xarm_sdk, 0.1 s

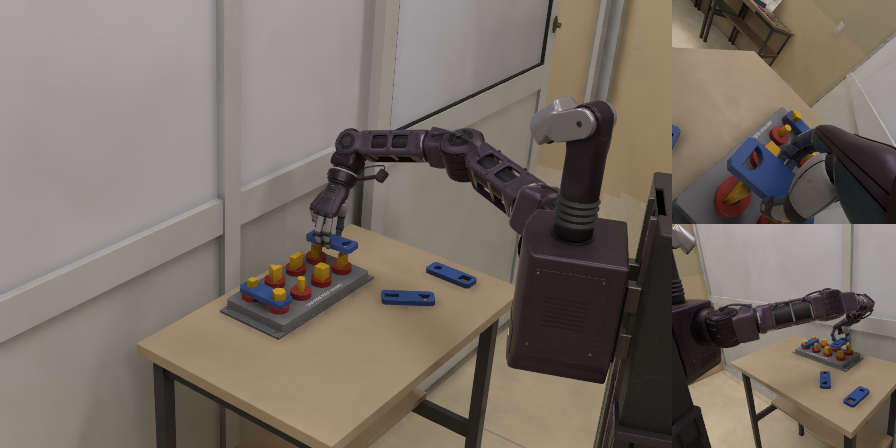R 522 -396 104, -1 0 -100, 31 95 0, 37, tips 13 15 105, 20 64 106, 5 64 105, -9 35 47, -18 36 43. Base. Camera 111 1399 1051, 20 -87 -44, -97 -24 5
arm.set_servo_cartesian([522.3, -395.6, 103.5, -179.9, -0.9, 162.0])
arm.set_gripper_position(386)
arm.move_thumb(12.9, 14.6, 104.7)
arm.move_index(19.8, 63.8, 105.6)
arm.move_middle(4.9, 63.8, 105.3)
arm.move_ring(-8.8, 35.2, 47.1)
arm.move_little(-18.4, 35.5, 42.9)
base.move(0.0, 0.0, 0.0)

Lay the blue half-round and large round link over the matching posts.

arm.set_servo_cartesian([530.1, -413.7, 95.5, -179.8, -0.4, 157.0])
arm.set_gripper_position(233)
arm.move_thumb(14.6, 36.7, 99.6)
arm.move_index(18.8, 52.3, 103.6)
arm.move_middle(5.4, 52.5, 102.3)
arm.move_ring(-9.0, 35.4, 46.9)
arm.move_little(-18.1, 35.5, 42.8)
